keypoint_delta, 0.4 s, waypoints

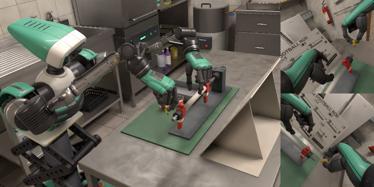R 39 470 798, 5 100 4, 92 -3 -39, 6, tips 16 36 124, 24 57 125, 6 56 125, -10 43 56, -22 42 51. L 151 478 912, -11 96 -25, -42 18 89, 29, tips 15 -16 124, 15 -77 125, 7 -43 74, -10 -40 66, -21 -39 60. Base. Camera 647, -5 46 89, 99 10 0

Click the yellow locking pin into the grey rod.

R532514537494500490484501494t500513496i499493497m500492496r500500500l500500500 L538520533475491477460480474t500501500i500500500m500500500r500500500l500500500 B500500500
